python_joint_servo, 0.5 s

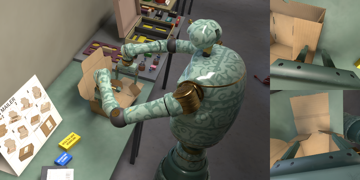R joints 70 30 -72 85 106 -115 -6, 513 -163 902, -3 0 -100, -99 -10 3, 110. L joints 63 23 -62 83 100 -110 85, 523 100 901, 0 -18 -98, 0 98 -18, 46. Torso joints 350. Base. Camera -122 1382 2115, 27 -74 -61, -90 -42 11
right.servo_j([1.219, 0.516, -1.252, 1.490, 1.846, -1.998, -0.110])
right.gripper.move(0.110)
left.servo_j([1.106, 0.402, -1.074, 1.441, 1.749, -1.918, 1.488])
left.gripper.move(0.046)
torso.move(0.350)
base.move(0.000, 0.000, 0.000)

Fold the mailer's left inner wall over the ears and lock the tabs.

right.servo_j([1.161, 0.498, -1.242, 1.449, 1.733, -1.923, -0.189])
right.gripper.move(0.062)
left.servo_j([1.106, 0.396, -1.079, 1.427, 1.743, -1.921, 1.486])
